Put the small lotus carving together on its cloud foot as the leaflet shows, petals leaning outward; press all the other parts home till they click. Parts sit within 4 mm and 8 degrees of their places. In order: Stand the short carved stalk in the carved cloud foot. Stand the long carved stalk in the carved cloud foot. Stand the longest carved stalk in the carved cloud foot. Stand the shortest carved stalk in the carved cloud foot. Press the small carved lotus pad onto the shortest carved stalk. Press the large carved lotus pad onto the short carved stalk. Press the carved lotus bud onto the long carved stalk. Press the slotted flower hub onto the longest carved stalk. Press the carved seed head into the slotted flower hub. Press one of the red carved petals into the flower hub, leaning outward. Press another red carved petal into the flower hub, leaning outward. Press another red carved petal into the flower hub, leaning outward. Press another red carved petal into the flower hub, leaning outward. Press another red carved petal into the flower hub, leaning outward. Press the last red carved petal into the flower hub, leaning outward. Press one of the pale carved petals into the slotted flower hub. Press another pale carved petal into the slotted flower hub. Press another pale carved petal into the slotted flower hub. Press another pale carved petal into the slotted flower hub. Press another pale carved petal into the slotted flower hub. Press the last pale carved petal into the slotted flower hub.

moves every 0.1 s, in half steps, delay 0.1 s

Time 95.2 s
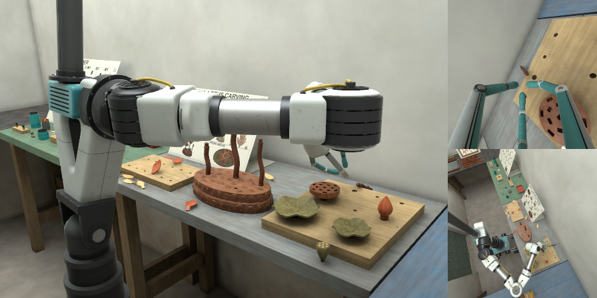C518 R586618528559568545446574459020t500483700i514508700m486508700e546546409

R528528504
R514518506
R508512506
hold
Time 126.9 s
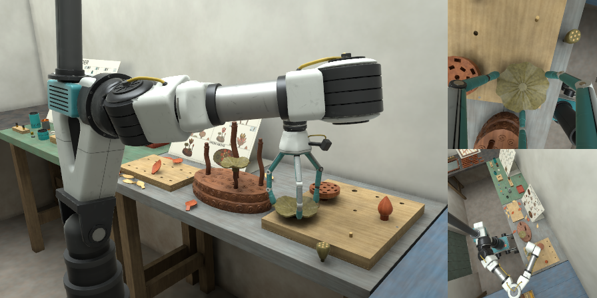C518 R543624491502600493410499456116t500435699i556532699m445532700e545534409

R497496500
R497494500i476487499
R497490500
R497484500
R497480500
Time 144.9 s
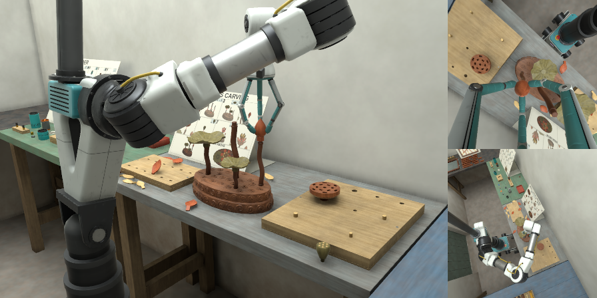C518 R523582528499600499417500556029t500478698i519511698m482510698e542506442

R497512500
R497510500t500516495i479487492m520487492
Rt500518495i477485491m522486491
Rt500521494i474483489m525484489
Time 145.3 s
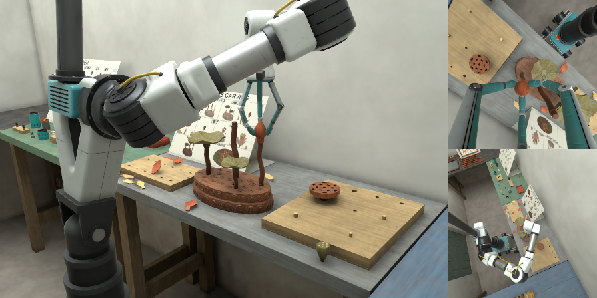C518 R523583528500600499417500556029t500478698i519510698m483509698e542506442

Rt500523493i472482488m527483488
hold
Rt500522493
Rt500512497i484490495m515491495
R499506499t500501500i498499500m502499500
R499502499t500499500i501500500m499500500
R499494499t500499500i501501500m499501500
R497480500t500498500i502501500m499501500
R497462500t500498500i502501500m499501500
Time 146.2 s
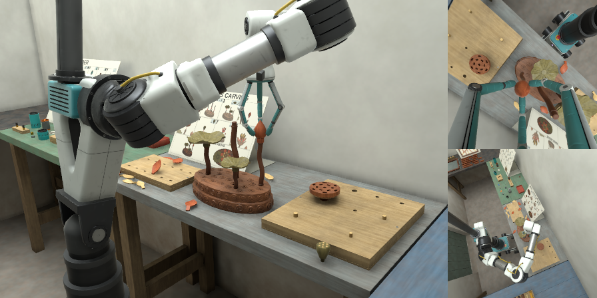C518 R523583528499600499417500556034t500476699i520512699m480511699e542507442

R501450499t500492500i507504500m492504500
R513450496500504500500t500486501i512507501m487508501
R536464489500508500500t500483501i515509501m484510501
R566490480500516500500t500482500i516509500m484510500
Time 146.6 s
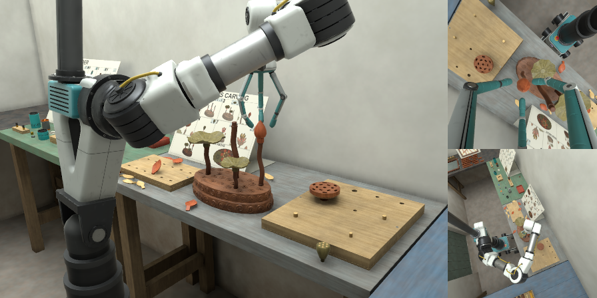C518 R525576528499600499418500557057t500464699i530517699m470517699e542505441

R589522472500520500500t500483500i515509500m484509500
R603554467501524499500t500489500e516538455
R605582466501524499500e517544460
R600600467500524497500
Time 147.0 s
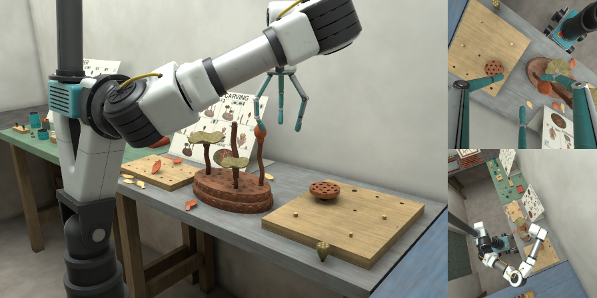C518 R539580523499600499425500566096t500445700i547527700m453527700e543508436

R596612468500522497500
R593618471500522497500
R589618472500520497500
R582610474501520499500
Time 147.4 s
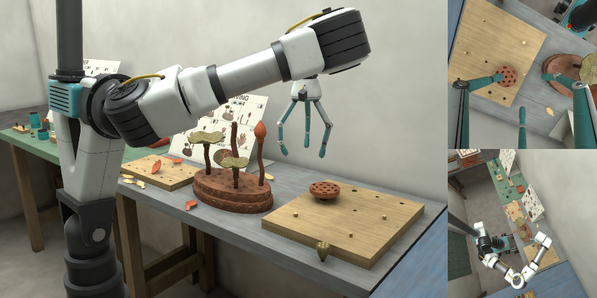C518 R555598518499600499434500575097t500445700i547528700m452528699e546516431

R566594477501516499500
R547574483501512499500
R526552490
R513532496
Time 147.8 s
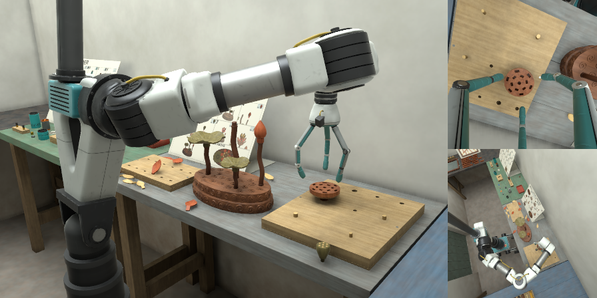C518 R567615515499600500441500581097t500445700i547528700m452528699e548525429

R501516499
hold
R497502500
hold
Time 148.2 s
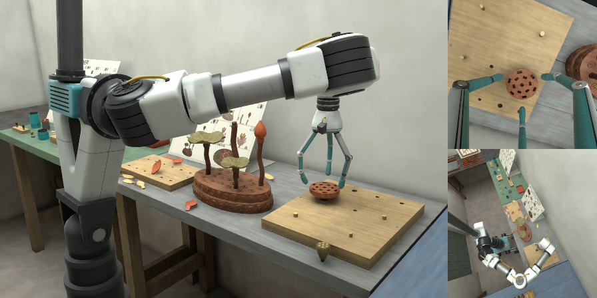C518 R567617514500600500441500581097t500445700i547528700m452528699e549526429

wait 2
R497506500
R497514500e501502504
R497522500
R499524501
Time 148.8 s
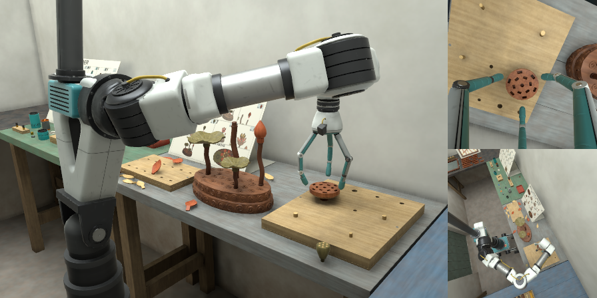C518 R567618514500600500441500581097t500445700i547528700m452528699e549527429

R499524501
R497522500
R497516500
R497510500
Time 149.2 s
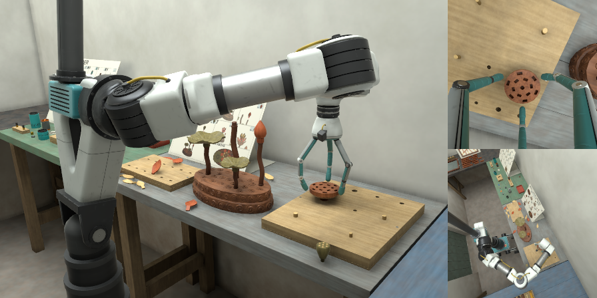C518 R568622515500600500441500581097t500445700i547528700m452528699e549528430

hold
R497502500
hold
hold
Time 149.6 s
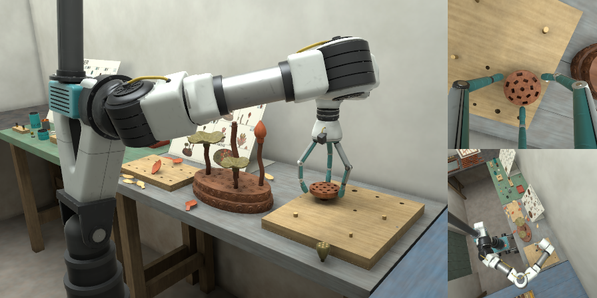C518 R568624515500600500441500581097t500445700i547528700m452528699e549528430

hold
Rt500505500i495497500m505497500
Rt500511500i491495500m509495500
Rt500511499i487492499m513492499
Rt500501500i499499500m501500500
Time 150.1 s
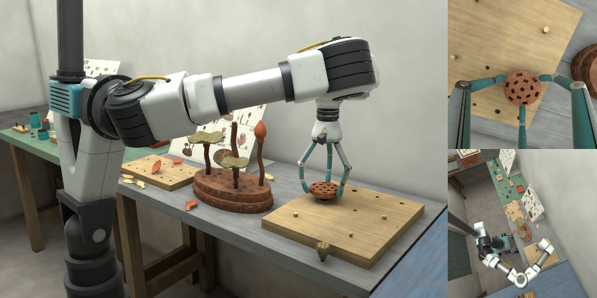C518 R568624514500600500441500581084t500452700i542524700m458524700e549528430

Rt500511499i486492498m514492498
Rt500528495i467481492m533481492
Rt500541490i451472484m549471484
Rt500536491i455474486m545473486
R497496500t500529494i462476489m538476489
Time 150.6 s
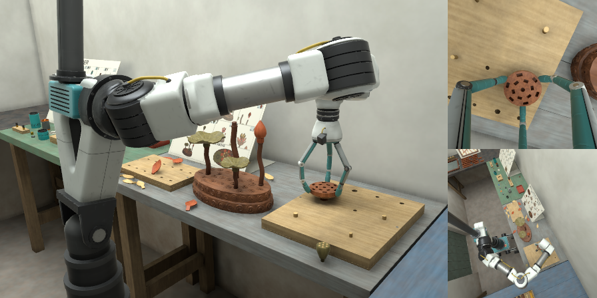C518 R568624514500600500441500581079t500455698i540524699m460524699e549528430

R497492500t500524496i467479492m533479492
R497488500t500520497i471482494m528481494
R497484500t500518498i474483495m526483495
R497480500t500517498i475484495m524484495
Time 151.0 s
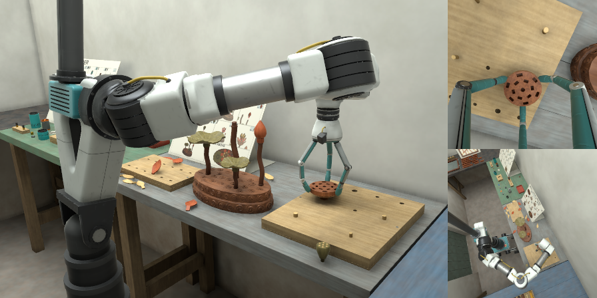C518 R568623514500600500441500581080t500455699i540524699m460524699e549528430

R496476501i476485495
R496474501i475485495
R497474500t500519498i474485495m525484495
R497478500m526484495
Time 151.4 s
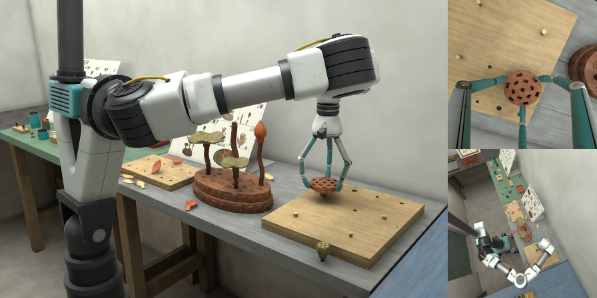C518 R567620514500600500441500581080t500454699i540524699m459524699e549527429

R497482500
hold
R497492500
hold
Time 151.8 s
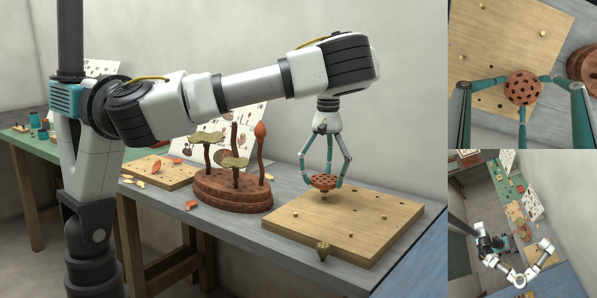C518 R567618514500600500441500581080t500454699i540524699m459524699e549526429

hold
hold
R494484503
R487468507
R473440514
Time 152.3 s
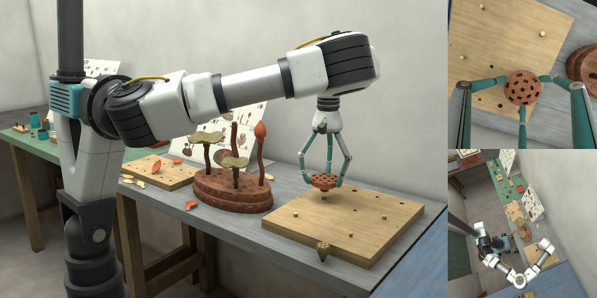C518 R567616515500600500441500581080t500454699i540524699m459524699e548526429

R458416520
R442392526e488452517
R431378531
R424370535
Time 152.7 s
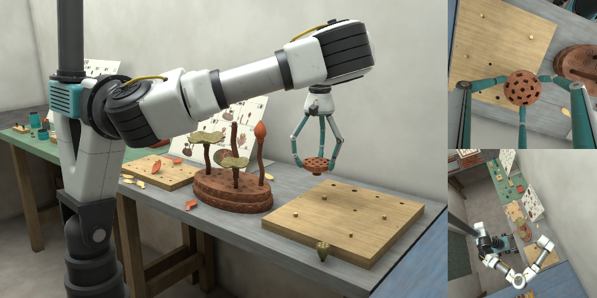C518 R560600519500600500441500581080t500454699i540524699m459524699e547518430

R422368537500502500500
R421368538
R418370538
R411380542e473438541
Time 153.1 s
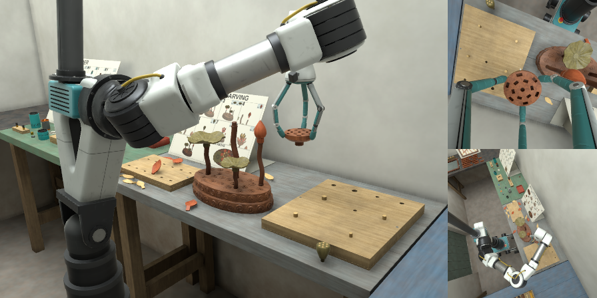C518 R549582524500600500442500581080t500454699i540524699m459524699e544511434

R403396546
R389424554
R377450559499502501500
R367476563
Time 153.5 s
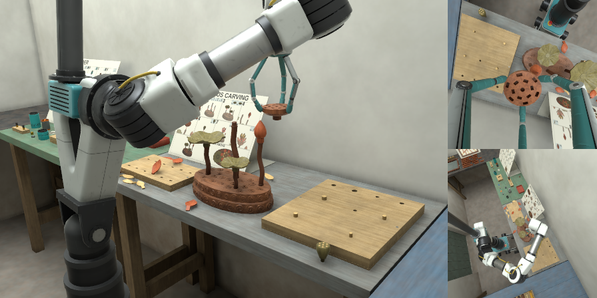C518 R533566532500600500442500581080t500454699i540524699m459524699e540501442

R366494564
R377506559
R396514550e478484561
R425520534
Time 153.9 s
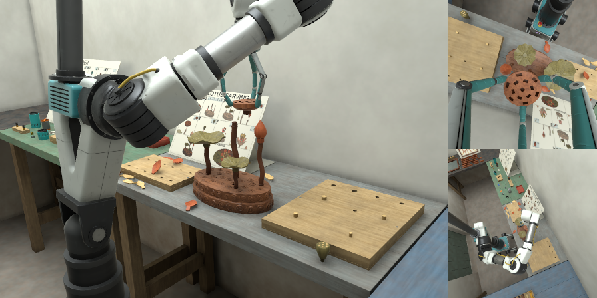C518 R513565542500600499443500582080t500454699i540524699m459524699e535495455

R454522518t500518498i475485495m525485495
R477518508
R491514502
hold
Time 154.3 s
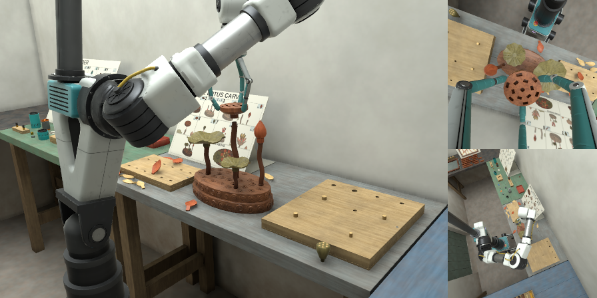C518 R505568545500600500443500582080t500454699i540524699m459524699e533494461

hold
hold
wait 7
R496502498501502499500
R496504498
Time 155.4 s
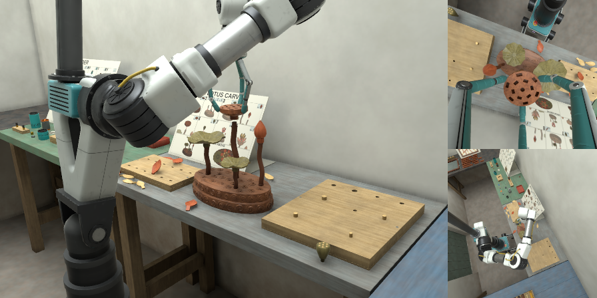C518 R505569545499600500443500582080t500454699i540524699m459524699e533495461

R497508497
R497508500
R497512500
R497512500
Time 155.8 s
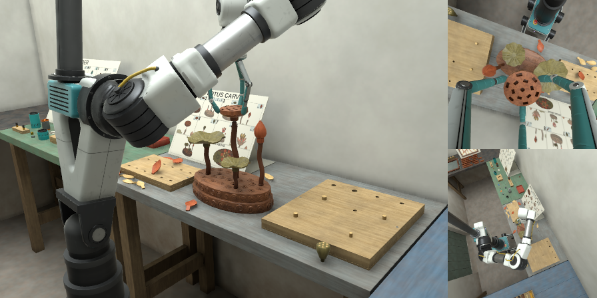C518 R505570545500600500443500582080t500454699i540524699m459524699e533495460

R497512500
R497512500
R497514500
R496514501
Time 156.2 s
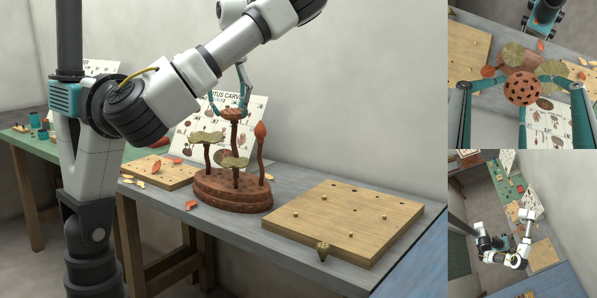C518 R505573545500600500443500582080t500454699i540524699m459524699e534496461

R497514500
R497510500
R497510500
hold
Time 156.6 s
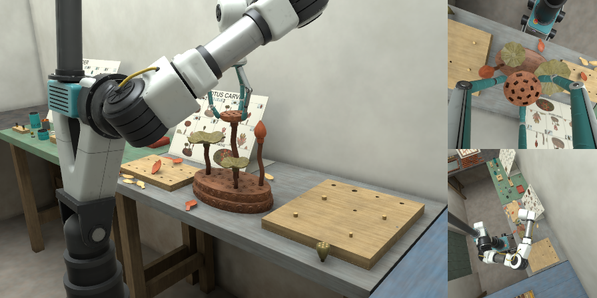C518 R505574545500600501443499582080t500454699i540524699m459524699e534496461

hold
Rt500510499i485492498m514492498
R499504501t500501500i499499500m501499500
R499496501t500499500i501500500m499500500
R499486499t500499500i501501500m499501500
R503466486500502500500t500498500i501501500m499501500
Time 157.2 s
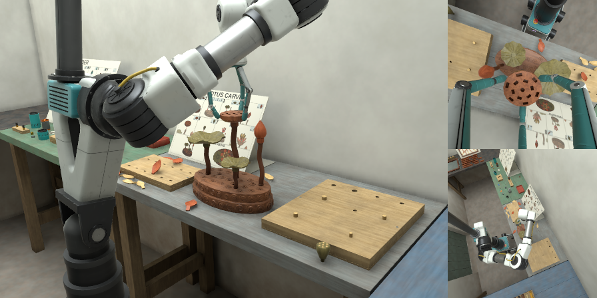C518 R505574545500600500443500582084t500452699i542525699m458525699e534497461

R511448468500506500500t500498500i501501500m498501500
R527448435500510500500t500493500i506503500m494503500
R541460405500516500500
R553484378500520500500i504502500
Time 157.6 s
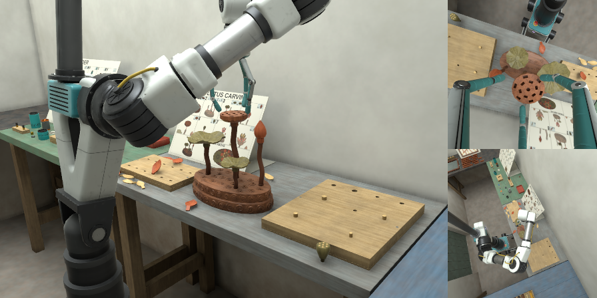C518 R508567539500600501446499584093t500447699i546527699m454527699e535495455

R560506365500524500500i501500500m499500500e521528358
R561530362499524501500e520542354
R559550366497522500500
R556570372497522500500
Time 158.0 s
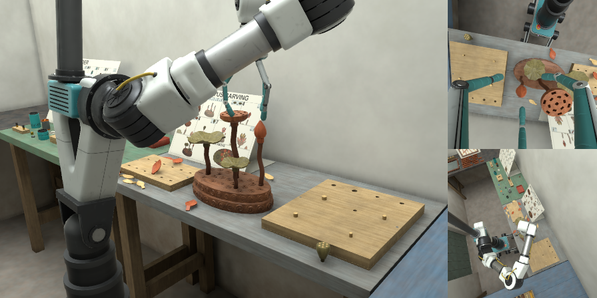C518 R518569517499600501458499591098t500445699i548528699m452528699e538498433

R554584376499520499500
R551592379499520499500
R551596379499520499500
R553596380497520500500
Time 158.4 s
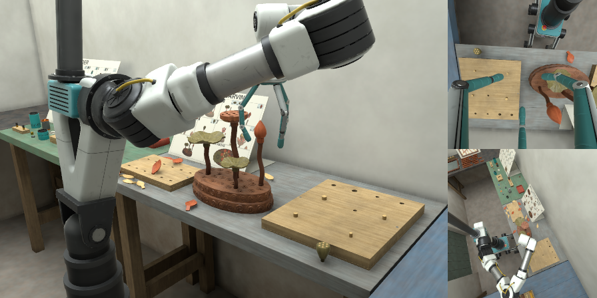C518 R528582497500600501468499595098t500445699i548528699m452528699e540511411

R553596380497522500500
R553596380497520500500
R550596380499520499500
R551594379499520499500
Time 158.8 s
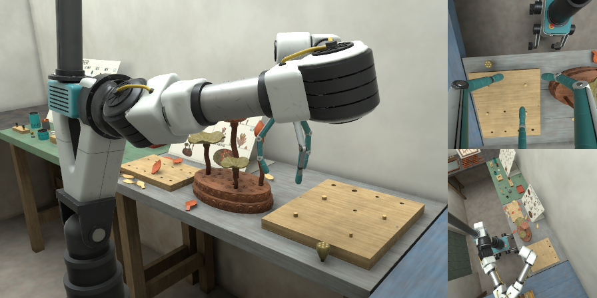C518 R537598477500600501480499598098t500445699i548528699m452528699e536528391

R551594382499520499500
R548590387499520499500
R545586398499518499500
R533572421499514499500
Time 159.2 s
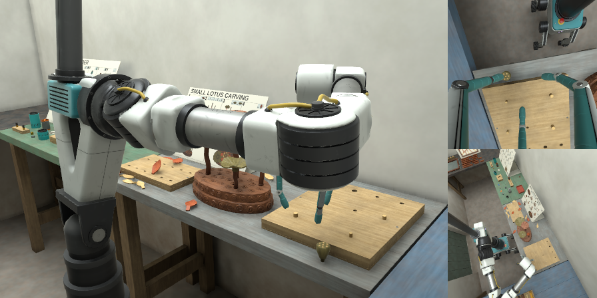C518 R546614458500600501491499600098t500445699i548528699m452528699e525545373

R522556447499510499500
R511536471
R503522489
hold
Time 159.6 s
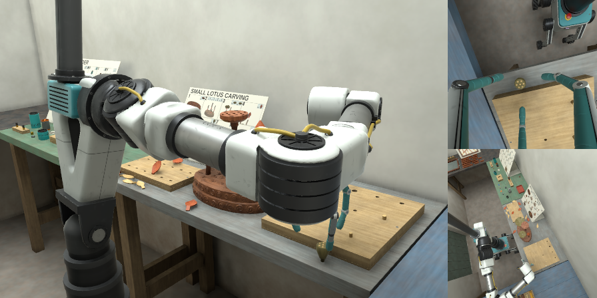C518 R550623449500600501496499600098t500445699i548528699m452528699e518553366

hold
hold
R497498500
hold
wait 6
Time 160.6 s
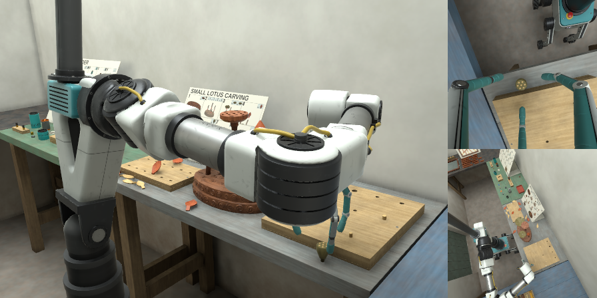C518 R550624449500600500496500600098t500445699i548528699m452528699e517553366

Rt500506500i495497500m505497500
Rt500511500i491495500m510495500
R497500500t500513500i489494500m511494500
R499500499t500512500i490494500m511494500
R499502499t500512500i490494500m510494500
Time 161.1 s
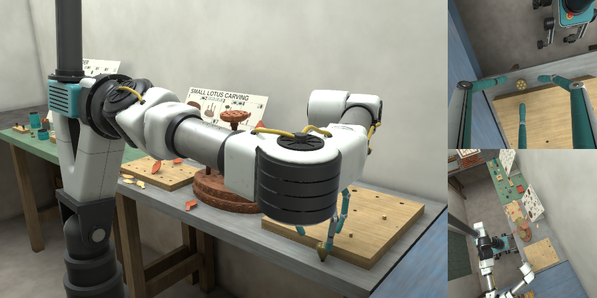C518 R550624449500600500496500600074t500457699i538522699m462522699e517553366

R499502499500498500500t500511500i490494500m510494500
R499506499t500511500i490494500m510494500
R499510499t500503499i495497499m505497499
R499516499t500517496i478487494m521488494
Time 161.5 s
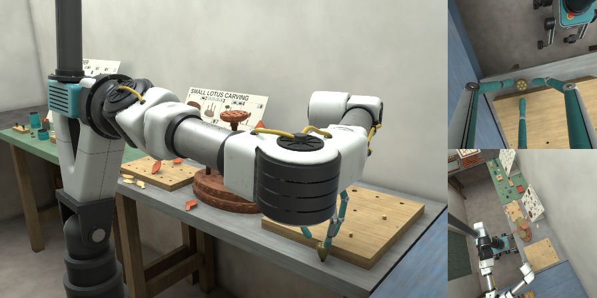C518 R550625449500600500496500600045t500472699i526515699m474515699e517553366

R499520499t500502501i497499501m502499501
R497520500t500509499i488493498m511493498
R497518500499500499500t500493502i509505503m492505503
R497514500i506503501
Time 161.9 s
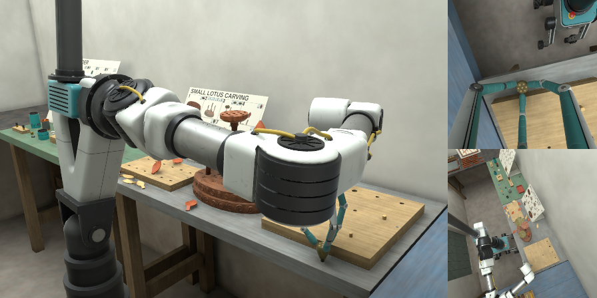C518 R550628448500600500496500600023t500480698i515508698m485509697e517553366

R497510500t500494502i509505502m492505503
R497506500i503502501m497502501
Rm499500500
hold
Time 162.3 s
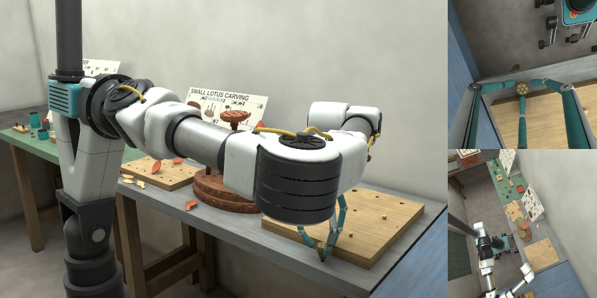C518 R550630448500600500496500600040t500474700i523513700m477513700e517553366

hold
Rt500503500i497498500m503499500
Rt500506500i495497500m504498500
Ri495497500m504498500
Rt500506500i495497500m504497500
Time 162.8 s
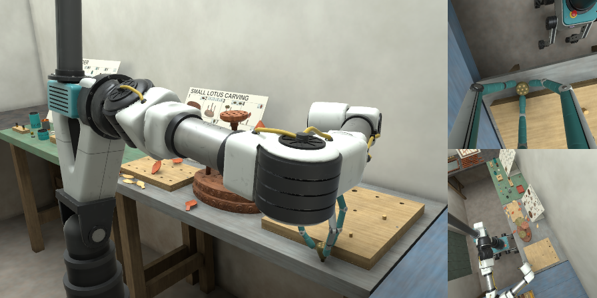C518 R550630448500600500496500600031t500479700i520511700m480512699e517553366

Ri496498500m504497500
Rt500506498i492495497m508495498
R499498501t500517493i478487490m521488491
Rt500524490i470482485m530483486
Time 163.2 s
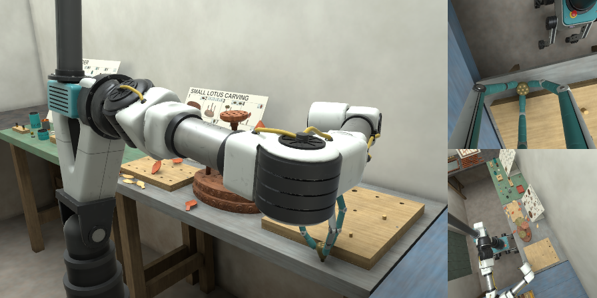C518 R550630448500600500496500600026t500481700i517510700m482510700e517553366

Rt500521492i474484488m527485488
R497496500t500522492i471482487m530483487
R497492500t500523491i469481485m532482485
R497486500t500524491
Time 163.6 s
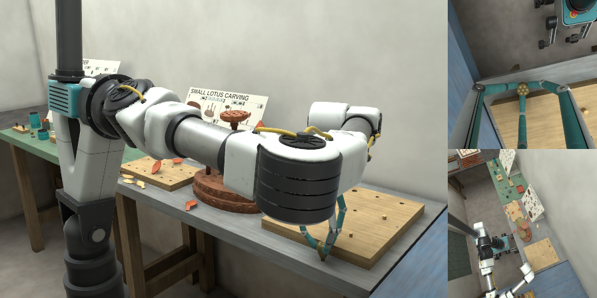C518 R550630448500600500496500600024t500483698i516510699m483510699e517553366

R497482500
R497478500i468480484m533481484
R499476501
R499476501
